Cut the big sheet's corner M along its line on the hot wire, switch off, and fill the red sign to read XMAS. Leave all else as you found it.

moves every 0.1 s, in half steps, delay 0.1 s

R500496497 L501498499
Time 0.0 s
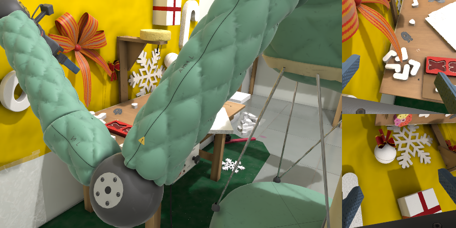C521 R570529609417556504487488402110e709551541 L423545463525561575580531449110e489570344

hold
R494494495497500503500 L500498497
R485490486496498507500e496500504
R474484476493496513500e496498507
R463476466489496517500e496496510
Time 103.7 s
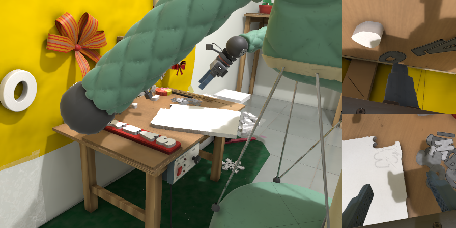C521 R539580542439579506511501599079e679504596 L453602540453579540434500425000e461554392

hold
hold
hold
hold
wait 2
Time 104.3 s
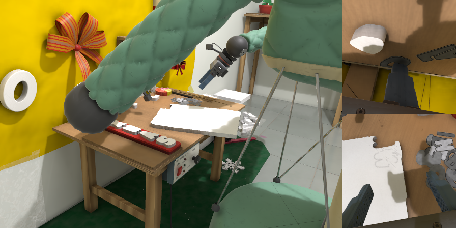C521 R539580542439579506511501599079e680504596 L452605542453579540434500425000e462555395

R498498496 L498498496
hold
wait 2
L500498500
L500504500
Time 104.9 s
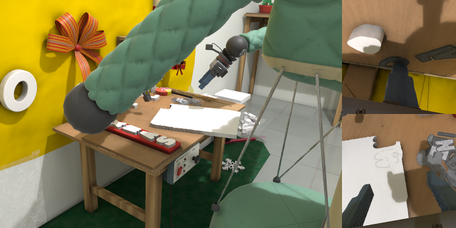C521 R539580542439579506511501599079e679504596 L452605542453579540434500425000e462555395

L501506499
L500504497
L500502497
hold
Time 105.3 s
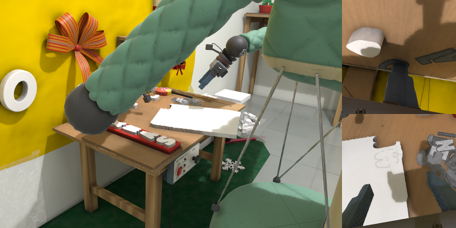C521 R539580542439579506511501599079e679504596 L452606542453579541434500425000e462555395

L497500497500502500500
L494500495500506500500
L493500493500508500500
L493500490500508500500
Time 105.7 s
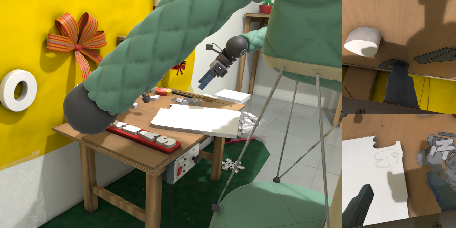C521 R539580542439579506511501599079e679504596 L451606541454578542432500427000e462555394

L493500490499510499500
L491500492499510499500
L491500492500510500500
L493500490500510500500
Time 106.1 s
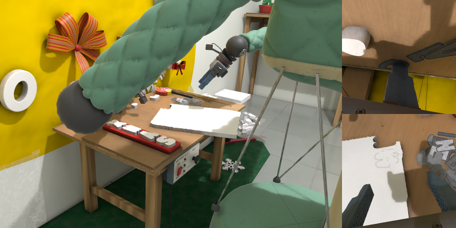C521 R539580542439579506511501599079e679504596 L450606540458579545427500431000e460553391

L494500489500510500500
L494500489500510500500
L494500489500508500500
L491500489
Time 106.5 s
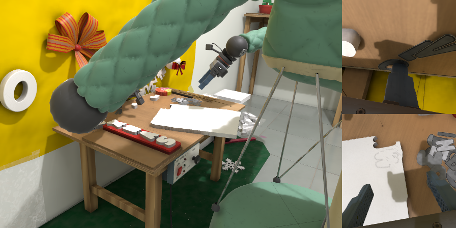C521 R539580542439579506511501599079e679504596 L449606538461579548423500437000e458551388

L493500490
L494500489
L494500489
L494500489
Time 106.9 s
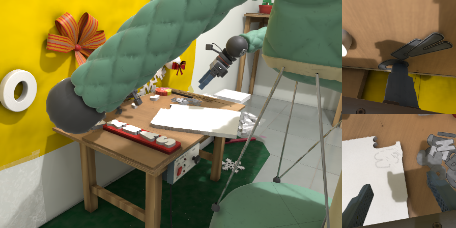C521 R539580542439579506511501599079e679504596 L447606537461579548422500437000e457550385

L494500489
L494500489
L493500490
L494500489
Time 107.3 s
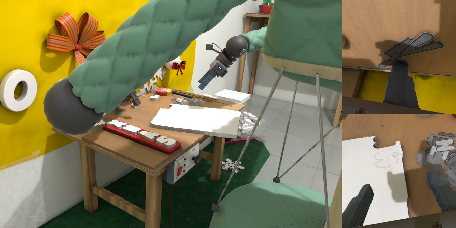C521 R539580542439579506511501599079e679504596 L446606535461579548422500437000e457550384

L494500489
L495500487
L497500489
L497500489
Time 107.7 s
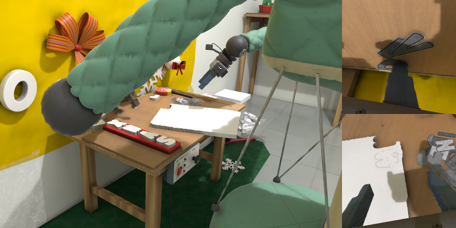C521 R539580542439579506511501599079e679504596 L445606533461579548422500437000e456550382

L497500489
L495500487
L495500487
L497500486
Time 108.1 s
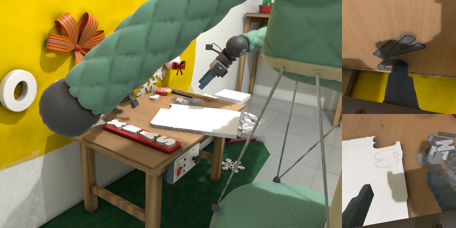C521 R539580542439579506511501599079e679504596 L444606531461579548422500437000e456549380

L498500487
L498500487
L500500489
hold
